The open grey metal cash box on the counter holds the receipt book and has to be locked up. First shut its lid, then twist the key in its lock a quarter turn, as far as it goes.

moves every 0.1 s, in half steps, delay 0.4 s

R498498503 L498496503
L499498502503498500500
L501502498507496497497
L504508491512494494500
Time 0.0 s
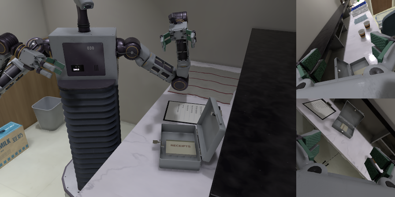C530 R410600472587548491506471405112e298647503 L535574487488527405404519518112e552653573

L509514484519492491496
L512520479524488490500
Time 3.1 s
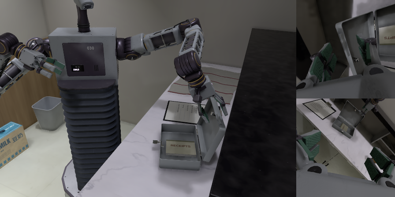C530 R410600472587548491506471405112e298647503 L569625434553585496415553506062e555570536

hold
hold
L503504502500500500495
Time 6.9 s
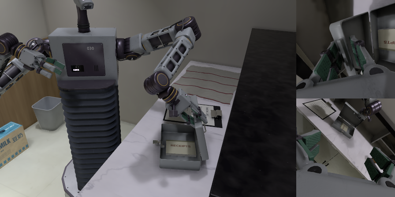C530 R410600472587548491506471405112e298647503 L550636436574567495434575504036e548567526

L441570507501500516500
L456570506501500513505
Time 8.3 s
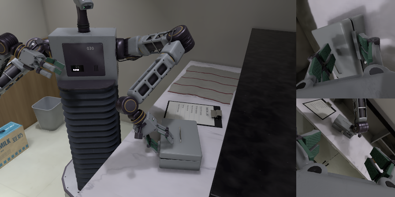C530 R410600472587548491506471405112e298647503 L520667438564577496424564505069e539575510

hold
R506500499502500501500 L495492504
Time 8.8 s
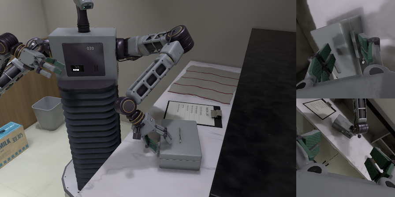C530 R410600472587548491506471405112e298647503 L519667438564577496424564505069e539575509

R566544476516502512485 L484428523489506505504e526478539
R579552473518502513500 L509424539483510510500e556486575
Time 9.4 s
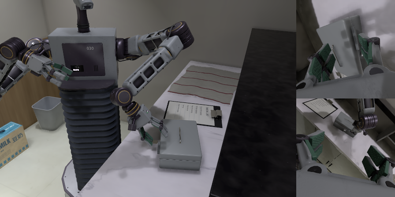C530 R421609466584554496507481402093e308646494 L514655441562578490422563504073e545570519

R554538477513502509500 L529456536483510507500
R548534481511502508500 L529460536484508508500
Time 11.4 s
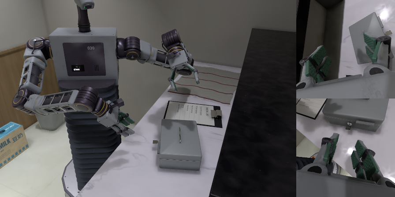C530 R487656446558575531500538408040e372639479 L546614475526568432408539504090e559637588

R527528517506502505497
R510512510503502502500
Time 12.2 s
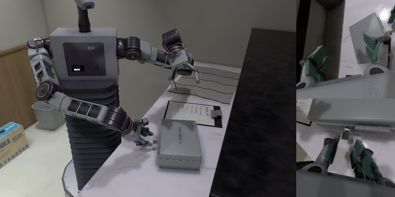C530 R502671450551575542494552415037e391634484 L546614475526568432408539504090e559636588

hold
R495494504
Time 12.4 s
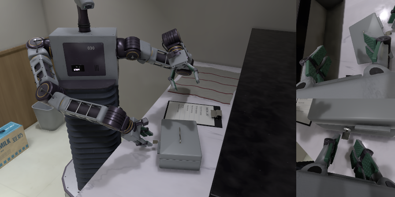C530 R502671450551575542494552415037e390634484 L546614475526568432408539504090e559636588

R495492504
R495494504
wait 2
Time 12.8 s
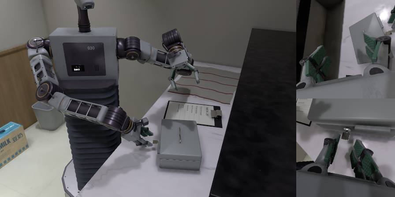C530 R502671450551575542494552415037e390634484 L546614475526568432408539504090e559636588

hold
R504502508
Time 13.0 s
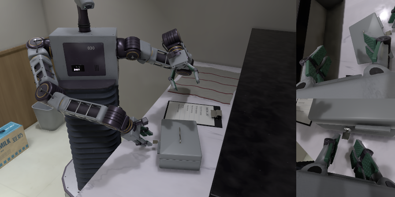C530 R502670450551575542494552415037e390634484 L546614475526568432408539504090e559636588

R511510513500500500497
R514518518
R518522520498500499497
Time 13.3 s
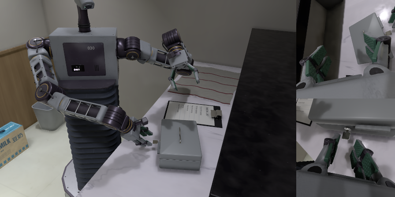C530 R502670450551575542494552415037e390634484 L546614475526568432408539504090e559636588

R522524521
R520522520
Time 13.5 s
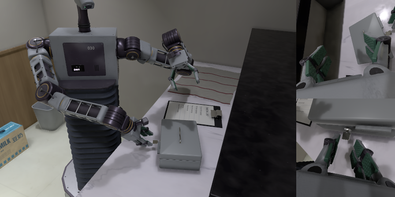C530 R503672451551575542494552415036e391634485 L546614475526568432408539504090e559636588

R515520516
R512514514
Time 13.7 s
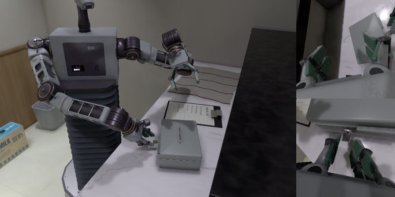C530 R505674453551575542494552415033e392635486 L546614475526568432408539504090e559636588

R506506509
hold
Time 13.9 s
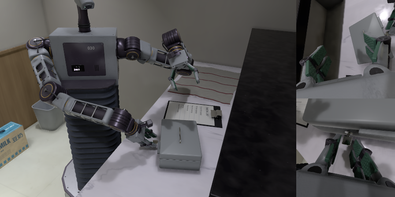C530 R508677455551575542495551414033e394635487 L546614475526568432408539504090e559636588

hold
R496496505500500500467
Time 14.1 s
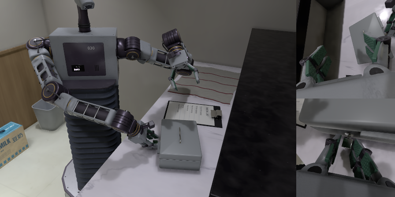C530 R510679456551575542494551414033e396636488 L546614475526568432408539504090e559636588

hold
hold
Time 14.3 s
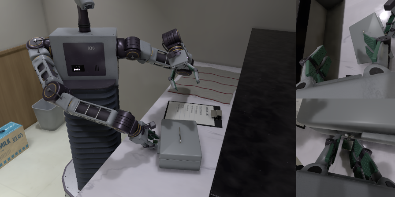C530 R510680456551575542494551414033e396636488 L546614475526568432408539504090e559636588

hold
hold
hold
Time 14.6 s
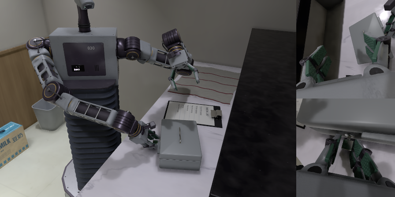C530 R510680456551575542494551414026e396636488 L546614475526568432408539504090e559636588

hold
hold
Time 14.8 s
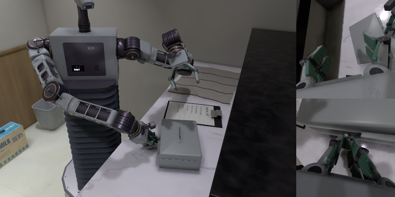C530 R510680456551575542494551414021e396636488 L546614475526568432408539504090e559636588

R498492503497502500500
R498492503494502501500
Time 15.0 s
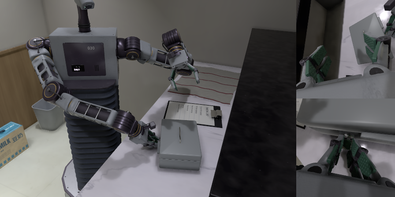C530 R510680456551575542494552415001e396636488 L546614475526568432408539504090e559636588

R497492500488500499500
R497492500480500500500
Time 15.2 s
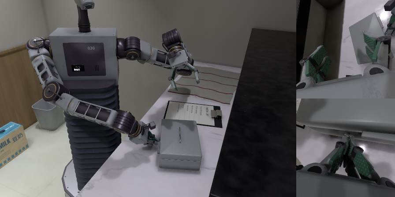C530 R510680456551575541494551414002e396636488 L546614475526568432408539504090e559636588

R497492500470498501500
R497492500463498500500
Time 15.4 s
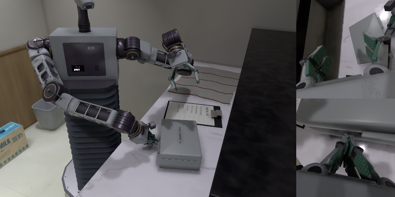C530 R510680456551576540493550414002e395636488 L546614475526568432408539504090e559636588

R496492502461498499500
R496492502460498501500
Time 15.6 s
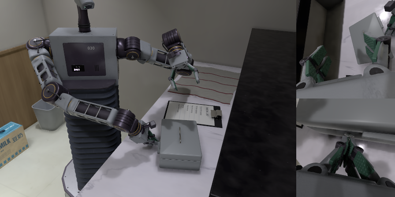C530 R510680456551578537493546412002e394637487 L546614475526568432408539504090e559636588

R498490503460498501500
R499490502460498501500
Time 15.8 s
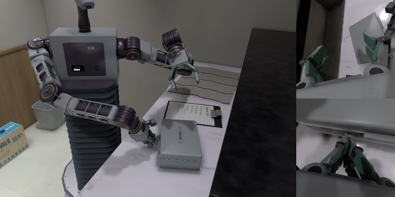C530 R510680456550582528493536407002e391637486 L546614475526568432408539504090e559636588

R499490502460498501500
R497492500460498501500
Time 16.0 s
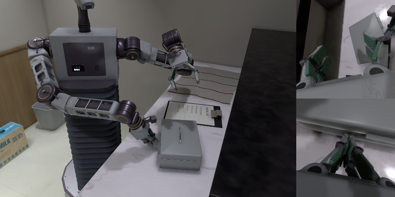C530 R510680456549586516492523403002e388638484 L546614475526568432408539504090e559636588

R498492503460498501500
R497496500456500503500
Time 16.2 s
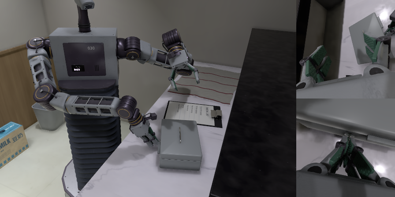C530 R510680456548588504492509401002e386637483 L546614475526568432408539504090e559636588

R499496502503500500500
R499498502
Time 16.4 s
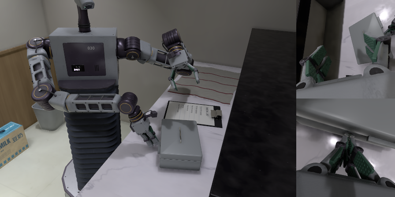C530 R510680456548588493493496400002e384636482 L546614475526568432408539504090e559636588

hold
hold
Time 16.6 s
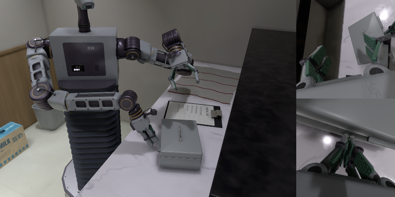C530 R510679456547586483493485401004e383635481 L546614475526568432408539504090e559636588

hold
R496496502496500499500
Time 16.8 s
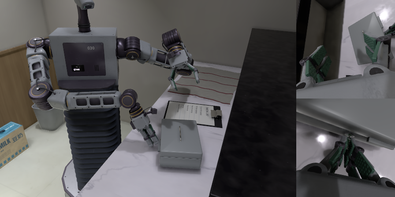C530 R510679456548587489493492401002e384635482 L546614475526568432408539504090e559636588

R496498502500500500500
R497496500500500500500
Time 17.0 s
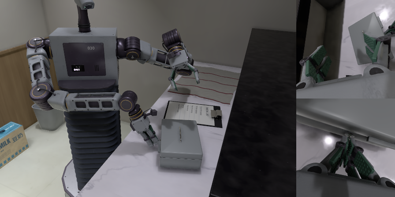C530 R510680456548587490493493401002e384635482 L546614474526568432408539504090e559636588

R497494500497500500518
hold
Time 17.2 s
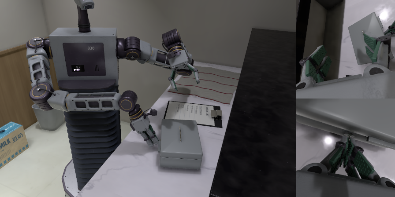C530 R510680456548587490493493401002e384635482 L546614475526568432408539504090e559637588

R498492503
R496498502
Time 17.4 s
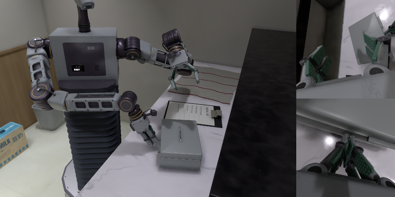C530 R510680456548587493493496400002e384636482 L546614475526568432408539504090e559637588

R496498502498500499504
R492488501
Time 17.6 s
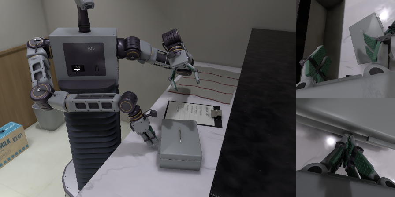C530 R510680456548588493493496400009e384635482 L546614475526568432408539504090e559636588

R483474503500500500514
R471452506
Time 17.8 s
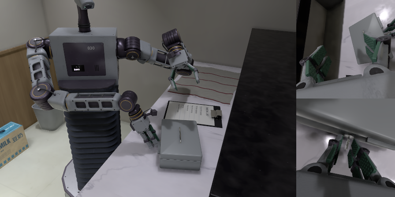C530 R510679457548587492493495400024e384635482 L546614475526568432408539504090e559636588

R461434509500500500530
R450418508
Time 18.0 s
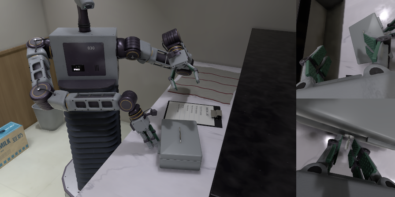C530 R510679457548587491493494400028e383635481 L546614475526568432408539504090e559636588

R444412509500500500532e460480481
R446416510e465482484
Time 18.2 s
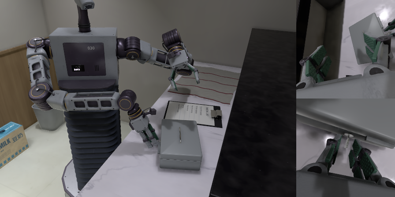C530 R508676457548587491493494400042e381634480 L546614475526568432408539504090e559636588

R451426509502500501515
R465446507
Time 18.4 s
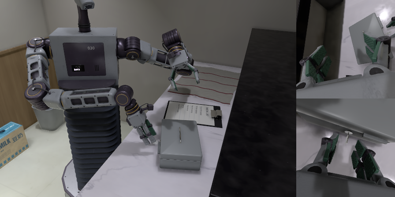C530 R504669457548587491493494400059e376632478 L546614475526568432408539504090e559636588

R478462504
R489480505
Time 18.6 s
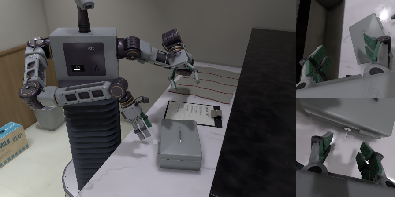C530 R498660458549587491493494400082e371630476 L546614475526568432408539504090e559636588

hold
hold
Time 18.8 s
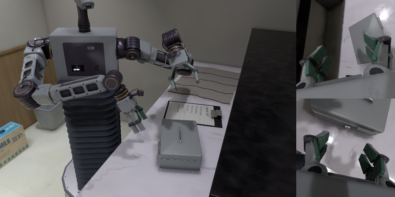C530 R493653459548587491492494400090e369628475 L546614475526568432408539504090e559636588

hold
hold
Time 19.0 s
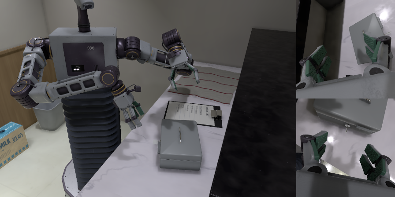C530 R492650459548587491493494400090e368627474 L546614475526568432408539504090e559636588

hold
hold
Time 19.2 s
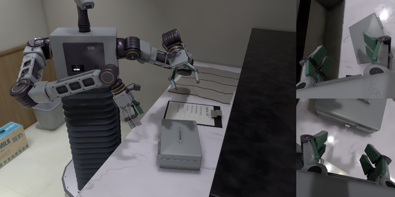C530 R492650459548587491493494400090e368627474 L546614475526568432408539504090e559636588

hold
hold
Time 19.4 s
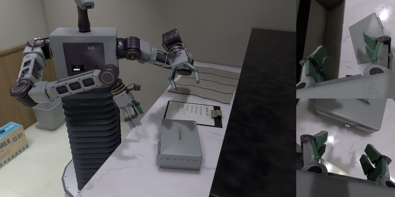C530 R492650459548587492493494400090e368627474 L546614475526568432408539504090e559636588

hold
hold
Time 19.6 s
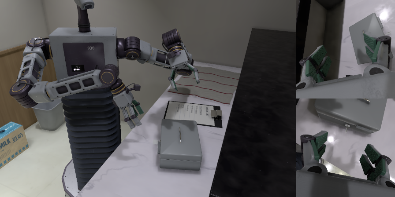C530 R492650459548587492493494400090e368627474 L546614475526568432408539504090e559636588

hold
hold
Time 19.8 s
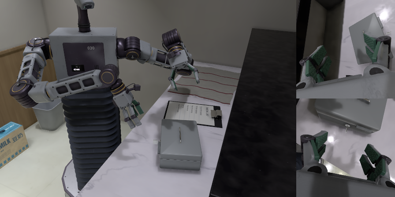C530 R492650459548587492493494400090e368627474 L546614475526568432408539504090e559636588

done
